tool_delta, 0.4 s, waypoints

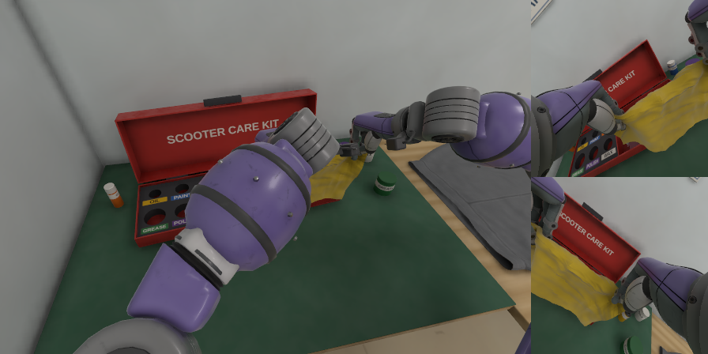R 205 368 477, -9 98 19, -39 -21 89, 0, tips 11 51 118, 20 40 121, 2 59 125, -13 47 122. L 25 369 424, -6 98 20, 28 21 -94, 0, tips 13 -39 124, 22 -49 125, 3 -48 126, -13 -47 122. Base. Camera 550, 0 68 73, 100 0 0

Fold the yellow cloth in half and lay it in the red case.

R501501501500500500500t508524485i498483489m502487493r500501500 L499499501t508458474i495527485m503515491r500500500 B461501499
